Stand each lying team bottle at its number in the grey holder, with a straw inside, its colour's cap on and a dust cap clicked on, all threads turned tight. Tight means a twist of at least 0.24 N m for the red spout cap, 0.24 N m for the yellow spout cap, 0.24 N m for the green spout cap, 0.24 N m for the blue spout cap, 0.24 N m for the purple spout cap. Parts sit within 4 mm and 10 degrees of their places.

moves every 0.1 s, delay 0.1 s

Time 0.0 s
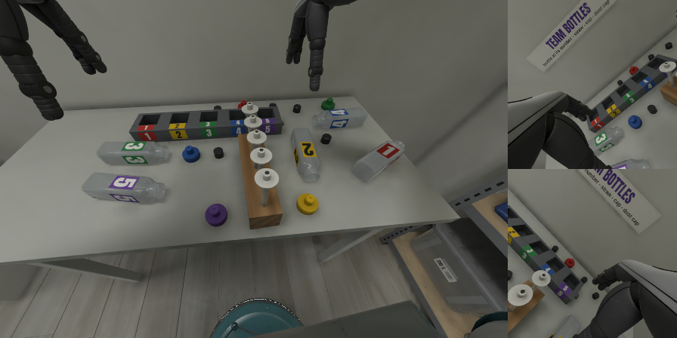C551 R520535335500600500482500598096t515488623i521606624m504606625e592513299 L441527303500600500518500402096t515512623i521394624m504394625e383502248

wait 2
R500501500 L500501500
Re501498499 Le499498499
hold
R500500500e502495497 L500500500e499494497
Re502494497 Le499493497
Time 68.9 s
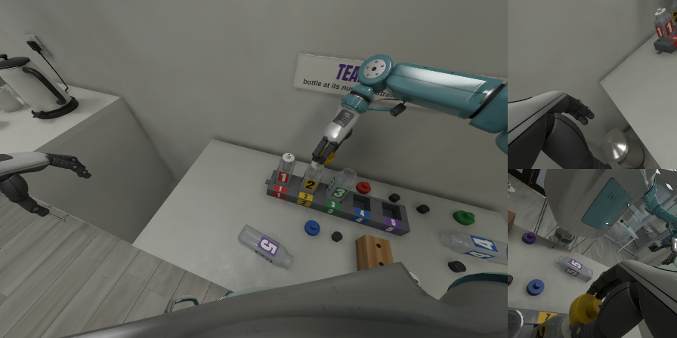C552 R550597338500600500424500435043t515515624i521573625m504574625e606541299 L390585298500600500474500403085t515503624i521403625m504403625e364541206

R500513504500500500500
R500505501
hold
hold
R501501498501500501500
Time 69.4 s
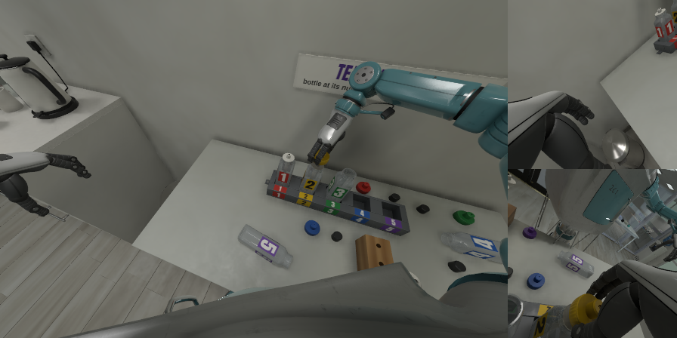C551 R550600339500600500424500435043t515515624i521573625m504574625e604542300 L390584298500600501474501403085t515503624i521403625m504403625e364542206

R502503496502500502500
R501507497
R500511499
R500514500
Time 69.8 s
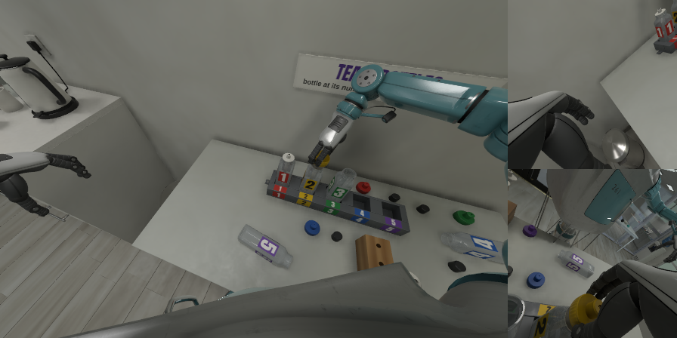C551 R550602339498600502424500435043t515515624i521573625m504574625e606544299 L390584298500600501474501403085t515503624i521403625m504403625e364542206

R500515500
R501513501
R501511501500502500500
R500507500500513500500
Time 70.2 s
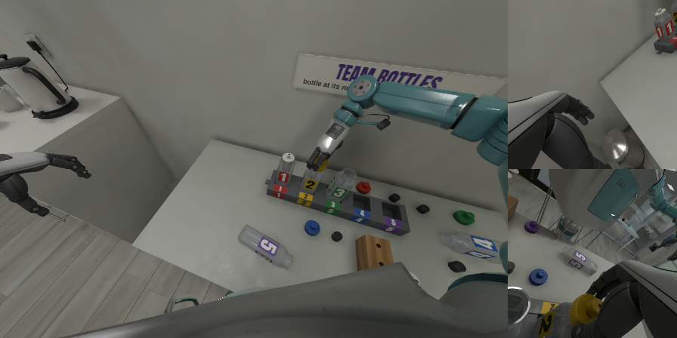C551 R551608339498600502424500435043t515515624i521573625m504574625e605546299 L390584298500600501474501403085t515503624i521403625m504403625e364542206

R499502500500526500500e518497483
R499501500500539500500
R498501501500548500500t503528494m501489497
R499501501500550500500
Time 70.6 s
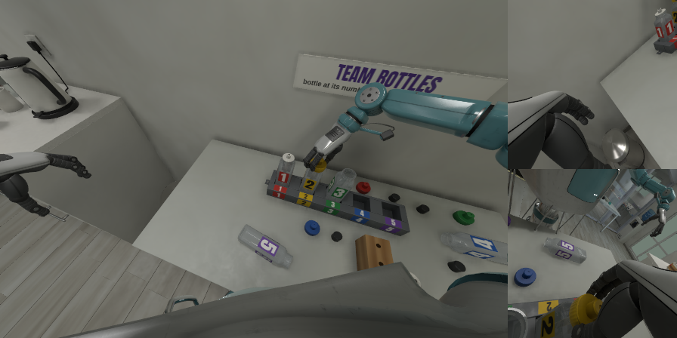C551 R550609339500600503403500474043t514515624i521573625m504574625e615545290 L390585298500600501474501403085t515503624i521403625m504403625e364542206

R499502501500548501500e520492474
R499502501500543501500
R500501501500538500500
R500501501500534500500
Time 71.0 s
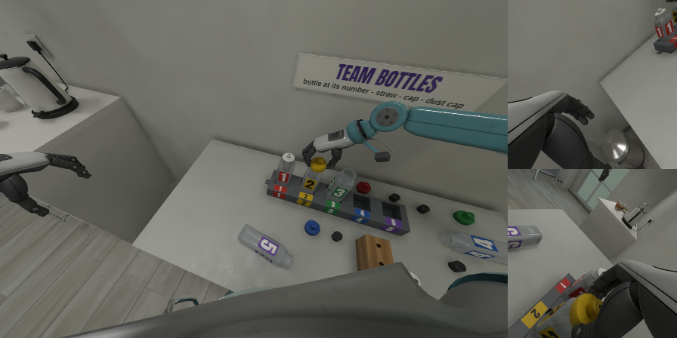C551 R550609339501600503408500540043t515515624i521573625m504574625e621542281 L390584298500600501474501403085t515503624i521403625m504403625e364542206

R500502501500533500500
R500502501500534500500
R500502501500536500500
R501502501500541500500
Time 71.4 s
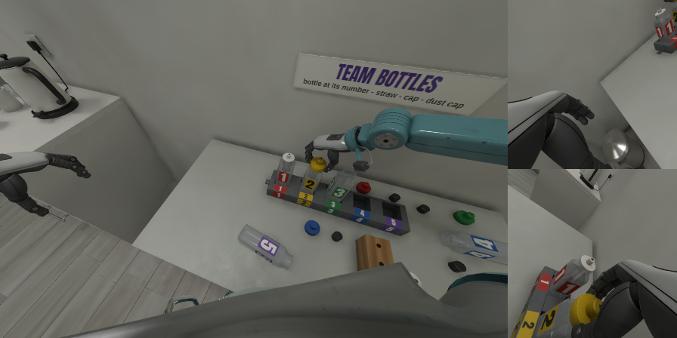C551 R550609340502600502439500579043t515515624i521573625m504574625e622543281 L390584298500600501474501403085t515503624i521403625m504403625e364542206

R501502502500546500500
R501502502500550500500e479505529
R502502502499552500500t504528494
R502502502499553500500
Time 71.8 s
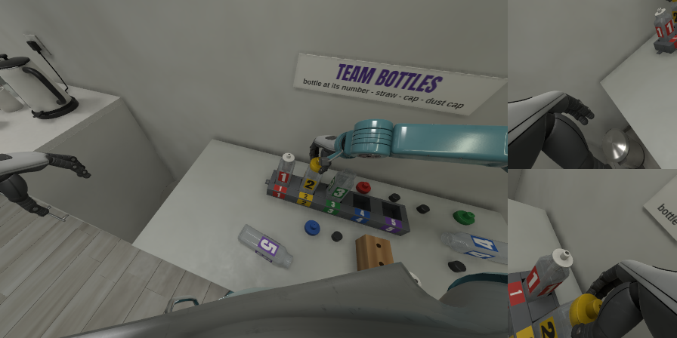C551 R550609341502600501502499600043t515515624i521573625m504574625e614545291 L390585298500600501474501403085t515503624i521403625m504403625e364541206

R502502501500553499500e463508536
R503502500499553499500
R503502499499553499500e463506527
R502502499499553499500e464493525
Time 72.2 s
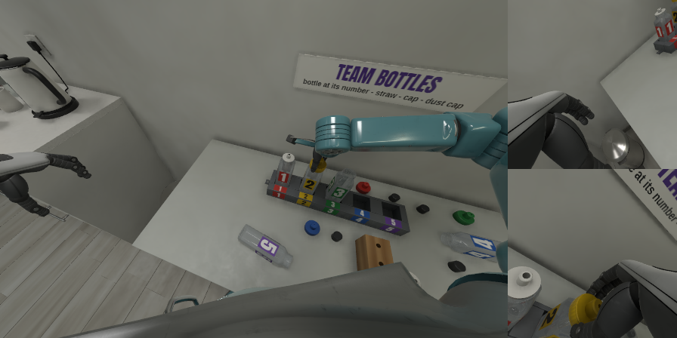C551 R551609341501600499572500569043t516515624i521573625m504574625e599549304 L390585298500600500474501403085t515503624i521403625m504403625e364541206

R502502499499552499500e466481522
R502502498498545499500e470479517
R501502498498536499500e478482511
R501502499499521500500
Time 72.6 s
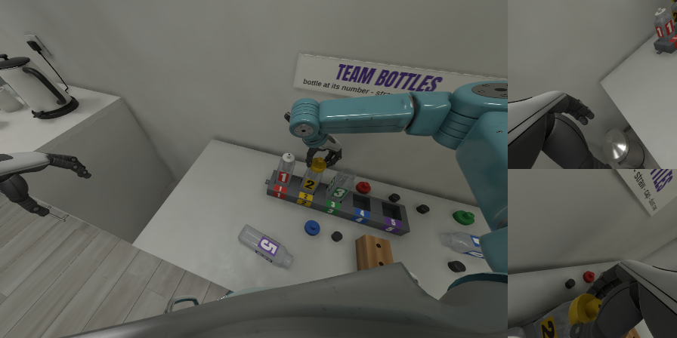C551 R551610341501600498600500507043t517515624i521573625m504573625e587541311 L390585298500600501474501403085t515503624i521403625m504403625e364542206

R501501499499508500500
hold
hold
R499501499500499500500t501521496i499487497m500493498e500496500
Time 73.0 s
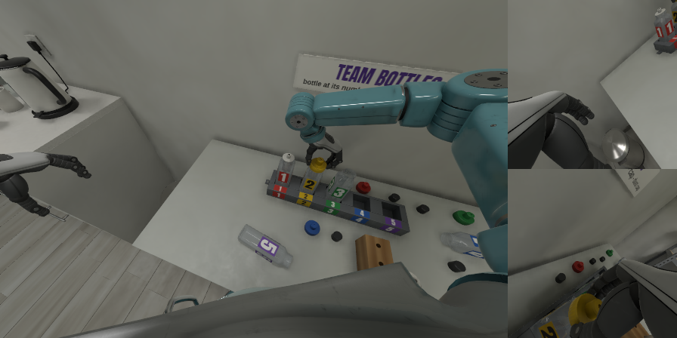C551 R552610341500600498600500494043t517515624i521573625m504573625e586540312 L390585298500600501474501403085t515503624i521403625m504403625e364542206

R499501498500497500500t500507499i500496499m500497499e498493501
R499501498500498500500t500499500i500501500m500501500e497492501
R499501498500497500500t500499500i500501500e499493500
R498501498501487500500t500499500i500502500m500502500e502494499
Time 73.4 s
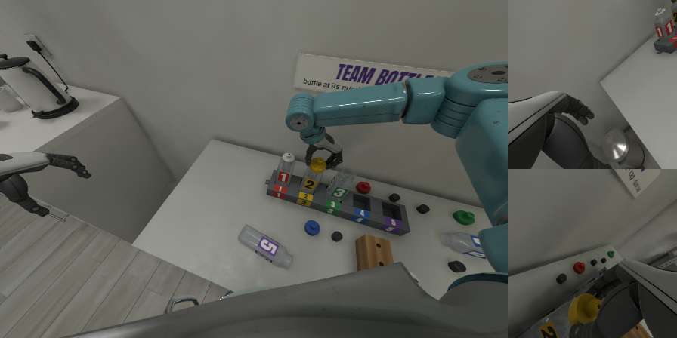C551 R551610341500600499600500497046t517513624i521574625m504574625e585537312 L390585298500600501474501403085t515503624i521403625m504403625e364541206

R499500499501474500500t500498500i500502500m500503500
R499499500500462500500t499495500i500507500m500506500
R500499500500454500500t499493500i500510500m500510500
R500500499500451500500t499496500
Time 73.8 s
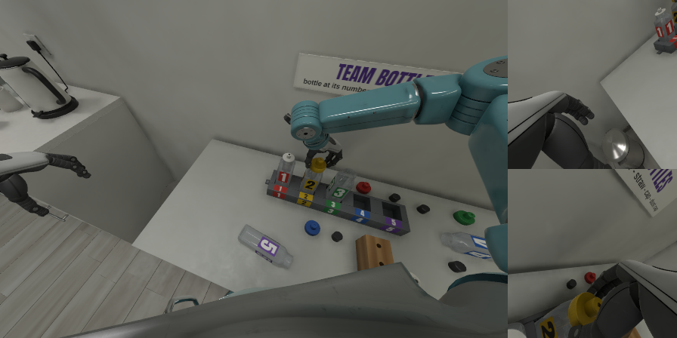C551 R551609340500600500592500539055t517509624i521579625m504579625e592534308 L390584298500600500474501403085t515503624i521403625m504403625e364542206

R499500499500450500500t499499500
R499500500500450500500t499501500
R499500500500450501500
R500500499500450501500
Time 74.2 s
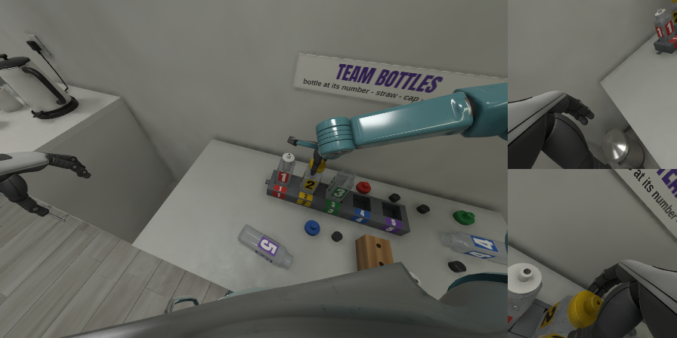C551 R550610340500600500541500591063t516507624i521585625m504586625e608534297 L390584298500600501474501403085t515503624i521403625m504403625e364542206

R500499500500450500500
R501499500500452500500
R501500500500455500500e520510472
R501500501500461501500
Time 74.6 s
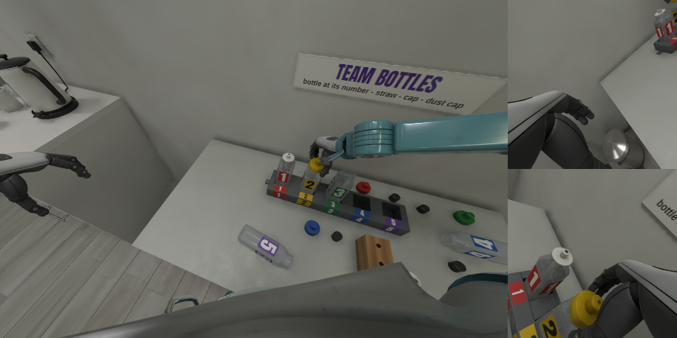C551 R550610340501600500469501595063t515507624i521585625m504586625e620537284 L390584298500600501474501403085t515503624i521403625m504403625e364541206

R501500501500466501500
R500499501501470501500e503501495
R500500501501472500500
R501501500500474499500
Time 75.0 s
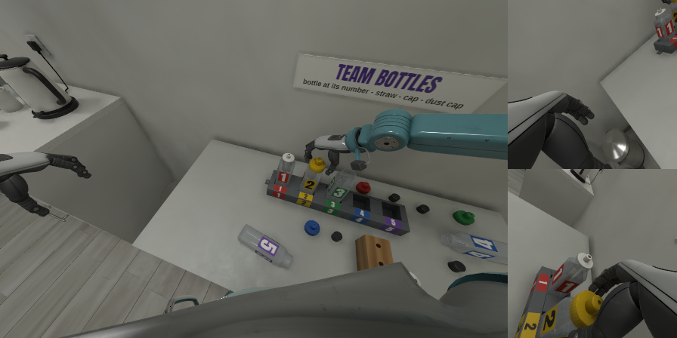C551 R550610340500600500428500569063t515507624i521585625m504586625e621538281 L390585298500600501474501403085t515503624i521403625m504403625e364542206

R501500500500474500500
R500500500500471500500
R500500500500468500500
R500500499500468500500
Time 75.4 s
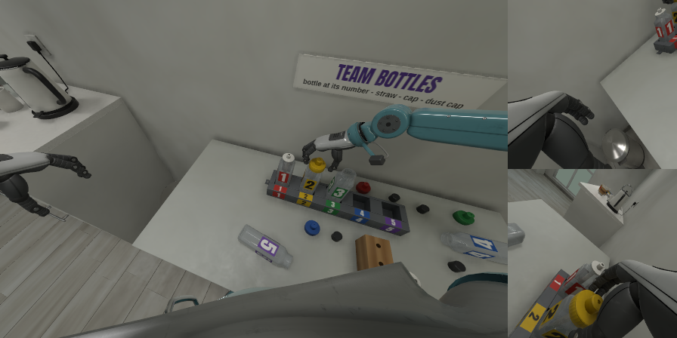C551 R551610340500600500406500535063t515507624i521585625m504586625e619538285 L390585298500600501474501403085t515503624i521403625m504403625e364542206

R500500499500472500500
R499500500500482500500
R499500500
hold
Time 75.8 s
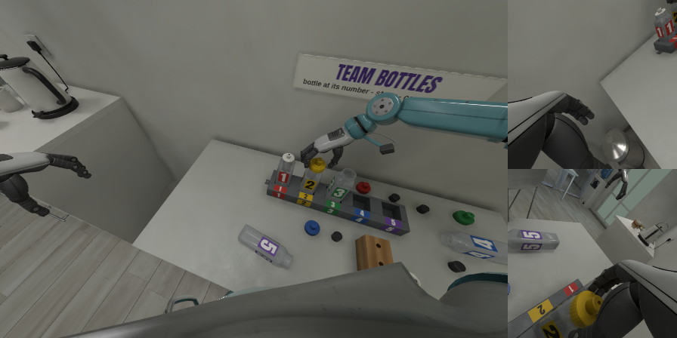C551 R550610340500600500400500502063t515507624i521585625m504586625e616540289 L390585298500600500474501403085t515503624i521403625m504403625e364542206

hold
hold
R499500500500501500500t500503500i500497500m500498501
R499500500501502500500t500505500i500495500m500495501
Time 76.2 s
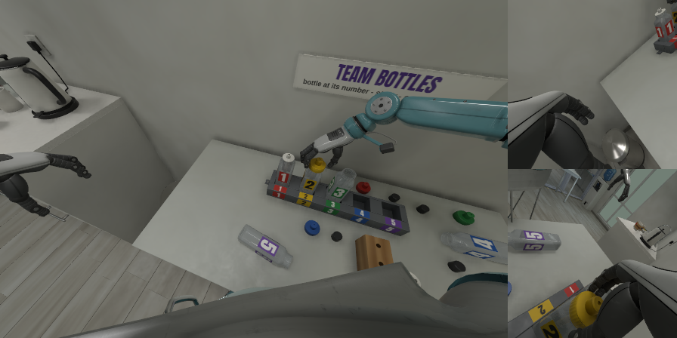C551 R550610340500600500400500502062t515508624i521585625m504585625e616540289 L390585298500600501474501403085t515503624i521403625m504403625e364542206

Ri500495500m500495500
Rt500505500i500495500m500495500
Rt500504500i500495500m500495500
Rt500504500i500495500m500495500
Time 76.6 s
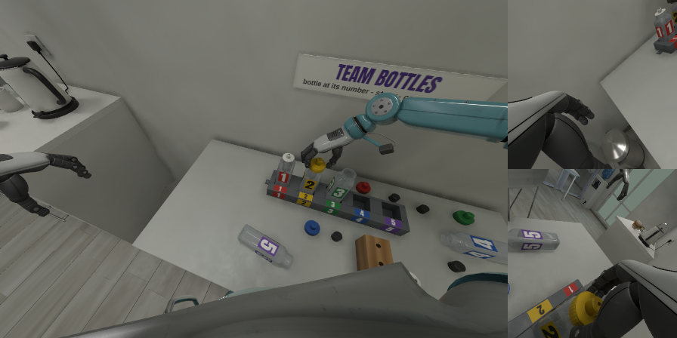C551 R550610340500600501400500503050t516514624i521578625m504579625e616540289 L390585298500600501474501403085t515503624i521403625m504403625e364542206

Rt499504500i500495500m500495500
R500500500500502500500t499499500i500501500m500495500
R500501500499511500500t500505500i500498500m500499500
R500501500499521500500t501516498i500491499m500496499
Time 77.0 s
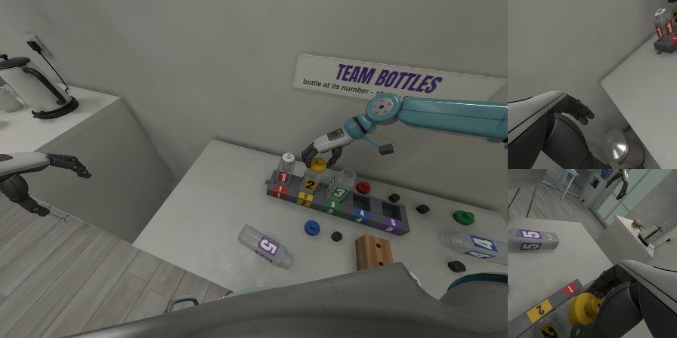C551 R550610340500600500401500510048t515513625i521577625m504575626e617540288 L390585298500600500474501403085t515503624i521403625m504403625e364542206

R500501499500529500500t502526495i500484497m500493498e510494486
R500501500500532500500t503527494i500483496m500491497
R499500500500531501500t504527494i499481496m500489497
R499500500500529501500
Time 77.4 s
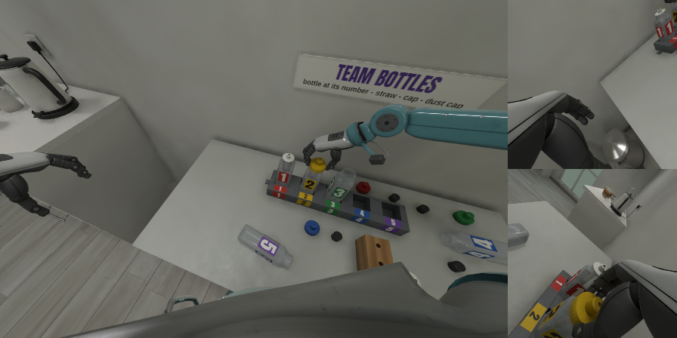C551 R550610340501600500412500547044t514516624i522575625m504576625e620538284 L390585298500600501474501403085t515503624i521403625m504403625e364542206

R500500500500528500500
R500501500500529500500
R500501500500531500500
R500501500499535500500
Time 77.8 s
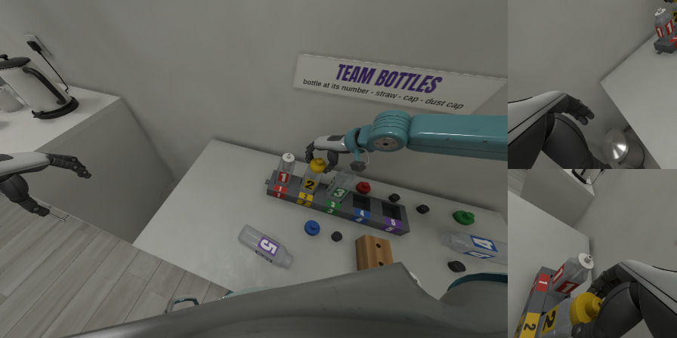C551 R550610340500600500439500579044t515516624i521575625m503575625e621538281 L390585298500600500474501403085t515503624i521403625m504403625e364542206

R500501501500540501500
R500501501500545500500
R500501501500548500500
R500501501500550500500e470502536
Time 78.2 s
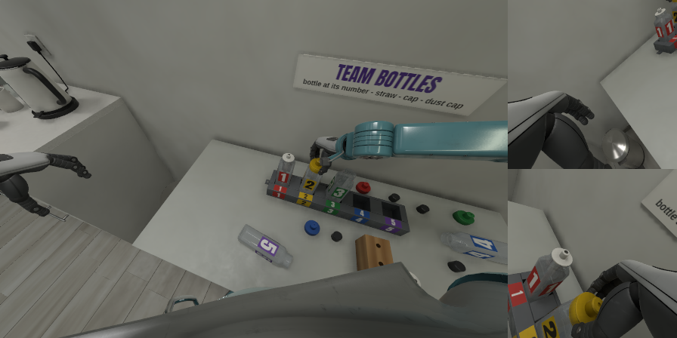C551 R550610340500600500504500600044t515516625i521575625m503575625e615541290 L390585298500600500474501403085t515503624i521403625m504403625e364542206

R501501500499551500500
R501501500499551500500e461501535
R501501500499550499500
R501501500499550499500e464506525
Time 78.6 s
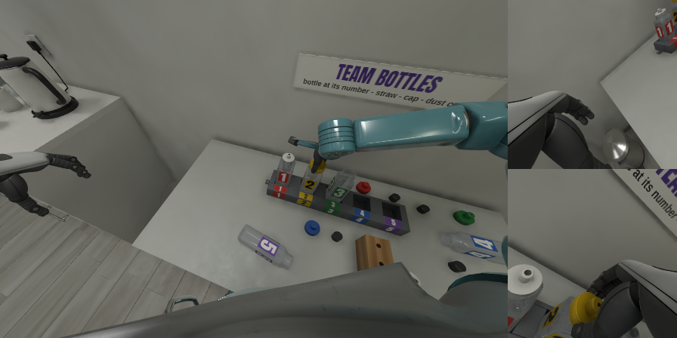C551 R550610340499600501570500571044t515516625i521575625m503575625e600542303 L390584298500600501474501403085t515503624i521403625m504403625e364542206

R500501499499551500500e468506520
R500501499499549500500e468495518
R499501499499542500500e473485514
R499501499499534500500e478483510
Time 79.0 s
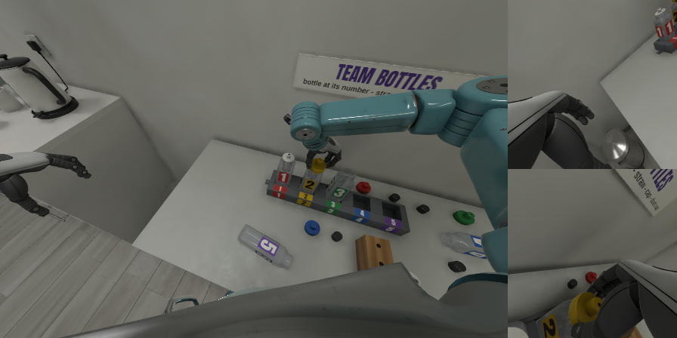C551 R551610340500600501600500509044t516516625i521575625m503575625e587540311 L390584298500600500474500403085t515503624i521403625m504403625e364542206

R500501499499520500500
R500501500
R500501500500501500500
hold
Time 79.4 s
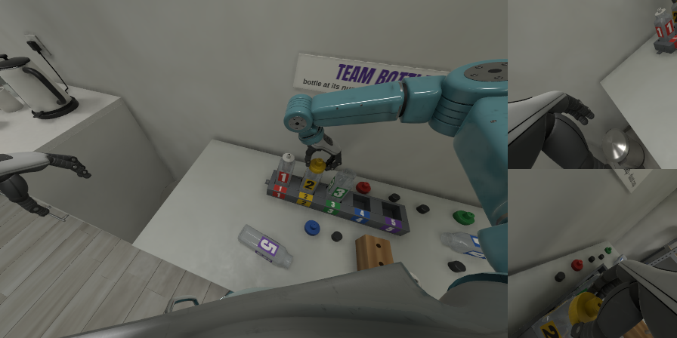C551 R550610340500600500600500491044t516516625i521575625m503575625e584538312 L390584298500600501474501403085t515503624i521403625m504403625e364542206

hold
R500501500500498501500t502521496i499486497m501493498
R500501500500497501500t501507499i500495499m500497499
Rt500499500i500501500m500501500
R500501501500497500500t499499500i500501500m500501500
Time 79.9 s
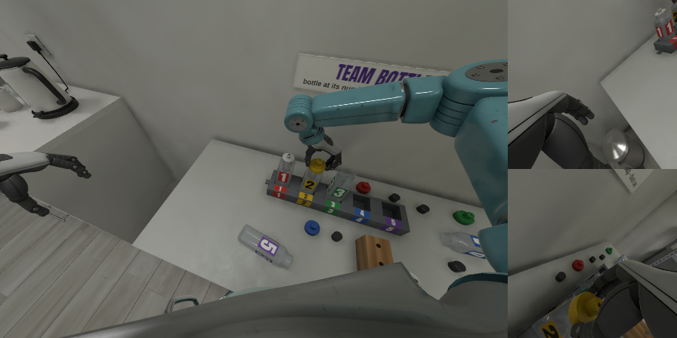C551 R550610340500600501600500492045t516516625i521575625m504575625e585538312 L390584298500600501474501403085t515503624i521403625m504403625e364542206

R500500501500487500500t499499500i500502500m500502500
R500500500500475500500t499498500i500502500m500502500e508492496
R500500500500463500500t500495500i500505500m500506500
R500500500500454500500t500493500i500509500m500509500
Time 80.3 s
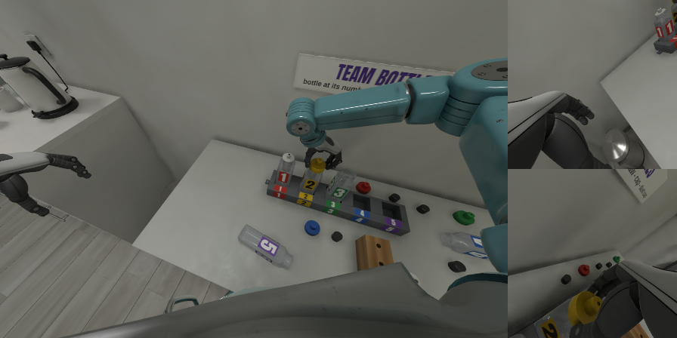C551 R550610340500600500599500512049t516513625i521578625m503577625e586536311 L390585298500600500474501403085t515503624i521403625m504403625e364542206

R499500500501451500500t500495500i500507500m501507500e527491485
R499500500501451500500
R499500499500451500500
R500500499500451500500e540506469
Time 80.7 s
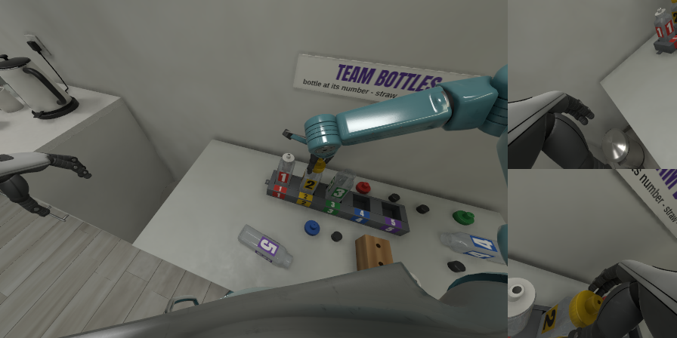C551 R550610340500600500561500579063t516507625i521586625m504585625e601533302 L390585298500600500474501403085t515503624i521403625m504403625e364542206

R500499500500450500500t500501500e542512463
R500499500500451500500
R500500500500452500500
R501500500500455500500e523508470
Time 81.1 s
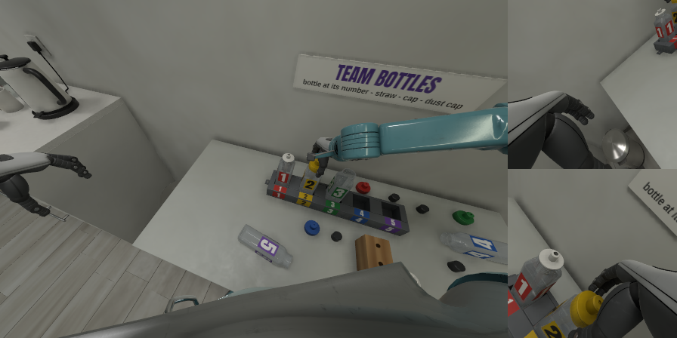C551 R550610340500600500501500600063t516508625i521586625m504586625e614536291 L390585298500600501474501403085t515503624i521403625m504403625e364542206

R501500500500460501500
R501500501500464501500
R501499501501469501500
R501500501501473500500
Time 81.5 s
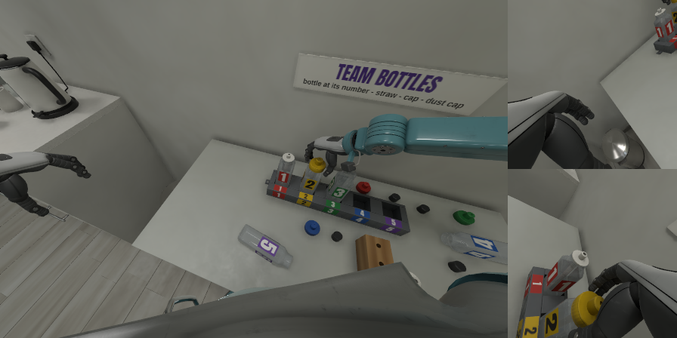C551 R550610339500600500443500582063t516508625i521586625m504586625e621537282 L390584298500600501474501403085t515503624i521403625m504403625e364542206

R500500500500475500500
R500500500500475500500
R500500500500474499500
R500500500500471499500
